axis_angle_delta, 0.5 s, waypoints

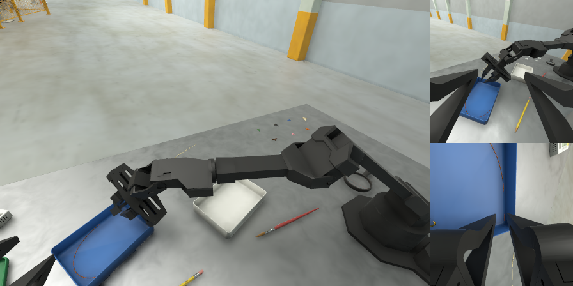R 406 136 57, 44 42 -79, 71 38 59, 16. L 242 242 232, 61 -77 -20, -77 -63 8, 66. Camera 28 114 511, 68 -42 -60, -50 -87 5

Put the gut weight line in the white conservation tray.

right position: 6.6 -9.6 1.6; rotation: 0.06 0.86 -0.51 15.8; gripper: 5.3
left position: 0.0 0.0 0.0; rotation: 0.91 -0.28 -0.31 0.1
